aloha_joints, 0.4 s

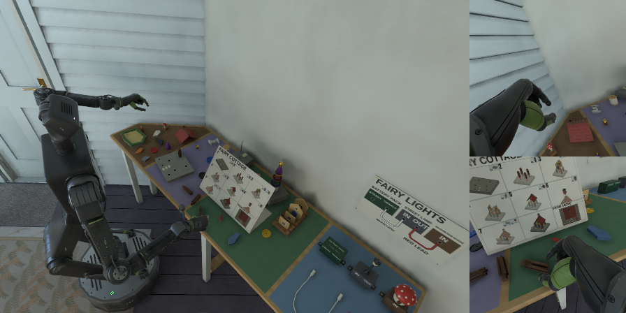R joints 0 46 -14 101 49 -32 52, 499 -274 838, 26 66 -71, 93 -37 0, 19, tips 15 23 124, 15 71 125, 6 44 75, -10 40 66, -22 39 59. L joints 76 109 -84 132 10 -27 101, 447 411 1128, 66 -13 -74, -74 -27 -61, 8, tips 15 -30 124, 15 -63 126, 6 -44 74, -10 -40 66, -21 -39 60. Torso joints 464. Base. Camera 188 -1026 2102, 39 60 -70, 87 -49 7
[1.328, 1.904, -1.466, 2.306, 0.170, -0.465, 1.755, 0.08, 0.015, -0.030, 0.124, 0.015, -0.063, 0.126, 0.006, -0.044, 0.074, -0.010, -0.040, 0.066, -0.021, -0.039, 0.060, 0.001, 0.796, -0.252, 1.754, 0.864, -0.556, 0.902, 0.20, 0.015, 0.023, 0.124, 0.015, 0.071, 0.125, 0.006, 0.044, 0.075, -0.010, 0.040, 0.066, -0.022, 0.039, 0.059, 0.464, 0.000, 0.000, 0.000]

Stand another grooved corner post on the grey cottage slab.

[1.328, 1.904, -1.466, 2.306, 0.170, -0.465, 1.755, 0.09, 0.015, -0.030, 0.124, 0.015, -0.063, 0.125, 0.006, -0.043, 0.074, -0.010, -0.040, 0.067, -0.021, -0.039, 0.059, 0.024, 0.725, -0.286, 1.685, 0.814, -0.521, 0.879, 0.20, 0.015, 0.023, 0.124, 0.015, 0.071, 0.125, 0.006, 0.044, 0.075, -0.010, 0.040, 0.066, -0.021, 0.039, 0.059, 0.464, 0.000, 0.000, 0.000]
